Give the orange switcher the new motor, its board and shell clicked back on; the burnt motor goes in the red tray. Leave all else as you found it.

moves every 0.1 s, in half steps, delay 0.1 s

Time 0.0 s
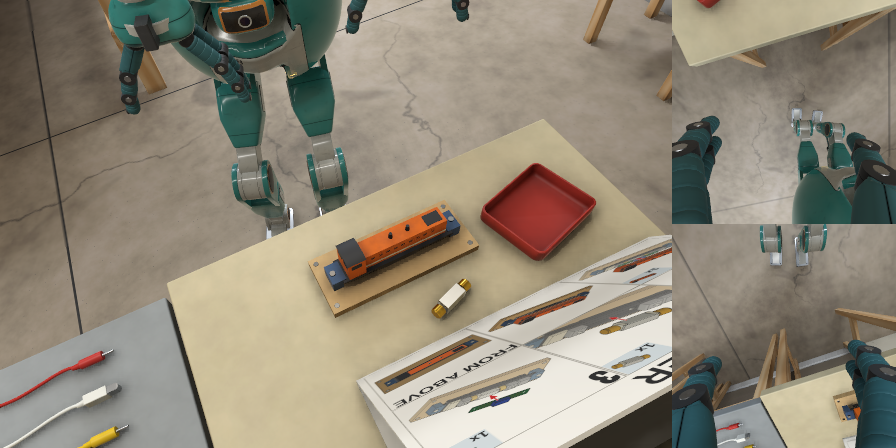C556 R444603371500600500599500513126t500425646i512574647m488574647e371556380 L518599398500600501401500488126t500575645i512426647m488426647e575556443

hold
B504502500
B515506500
B529511500
B541515500
B549518500
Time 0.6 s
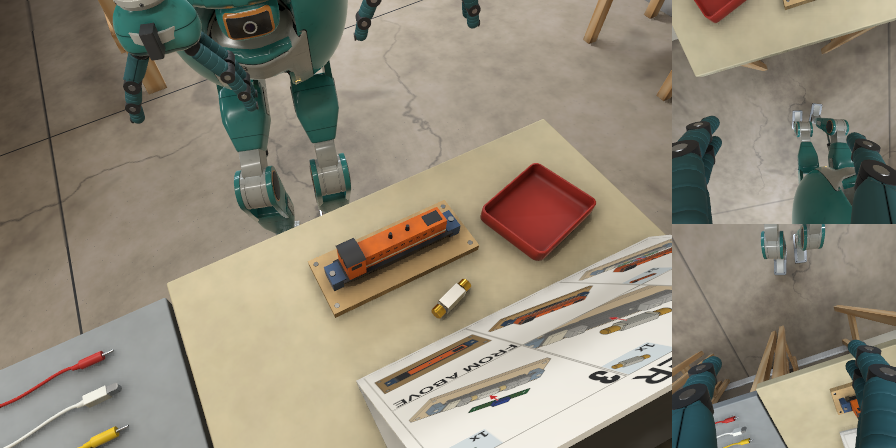C556 R449603360500600500599500513126t500425646i512574647m488574647e376556369 L523599388500600500401500488126t500575645i512426647m488426647e581556432

B553520500
B552520500
B545517501
B536514501
B523509500
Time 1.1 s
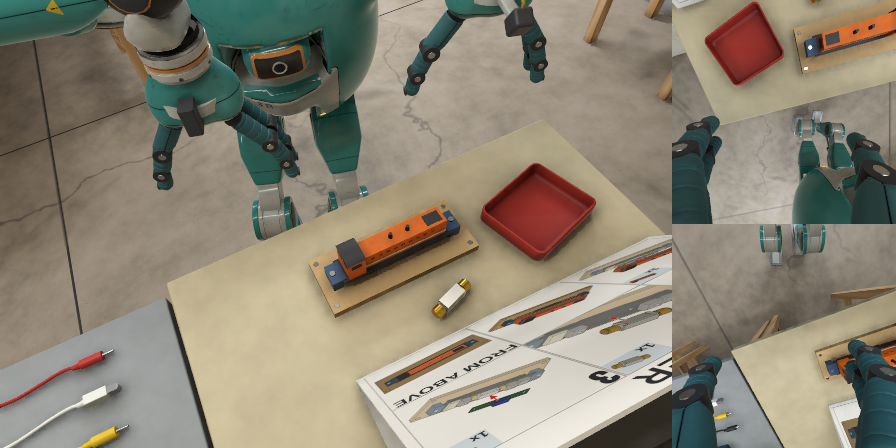C556 R463604335499600501599501513126t500425646i512574647m488574647e390556344 L537599362500600501401500488126t500575645i512426647m488426647e594556408

B509503500
hold
hold
hold
hold
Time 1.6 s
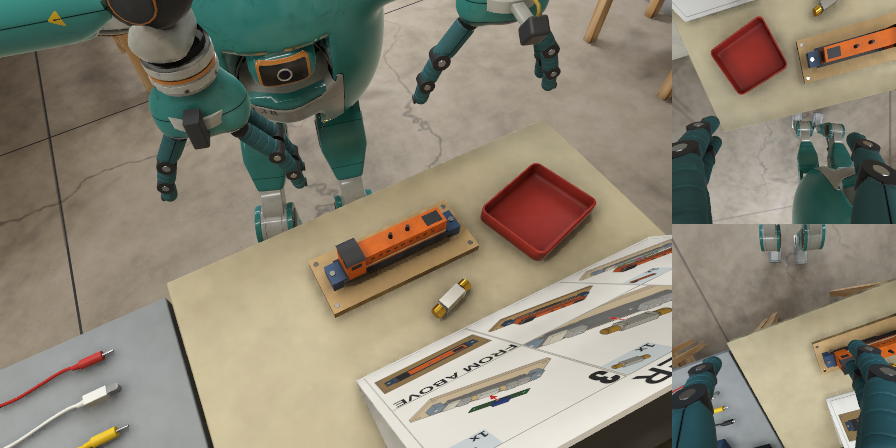C556 R464603334500600500599500513126t500425646i512574647m488574647e390556342 L537599361500600500401500488126t500575645i512426647m488426647e595556406

hold
hold
hold
R508502499500492500500t500508500i500492500m500492500 L500502500500492500500t500492500i500509500m500509500
R516502497500480500500t500512500i500488500m500488500 L498504498500480500500t500488500i500512500m500512500
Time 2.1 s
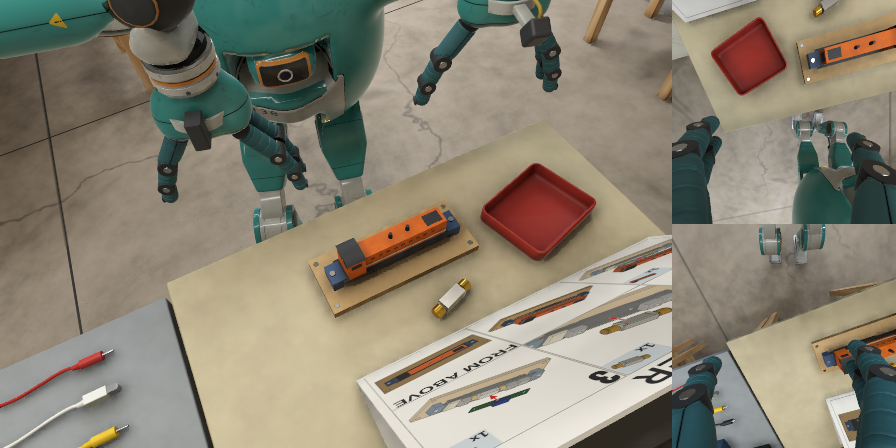C556 R464604333500600500599500516126t500427646i512572647m488572647e391556342 L537599361500600500401500485126t500573646i512428647m488428647e595556405

R526504497500468500500t500511500i500489500m500489500 L498506498500468500500t500489500i500511500m500511500
R534504496500460500500t500508499i500490499m500490499 L496506499500460500500t500491500i500511500m500511500
R538506497500456500500t500507500i500489500m500489500 L496506499500456500500t500493500i500511500m500511500
R538506497500454500500t500506500i500489500m500489500 L496506499500454500500t500494500i500511500m500511500
R536506496500454500500t500506500i500488500m500488500e535504494 L494508499500454500500t500494500i500511500m500511500
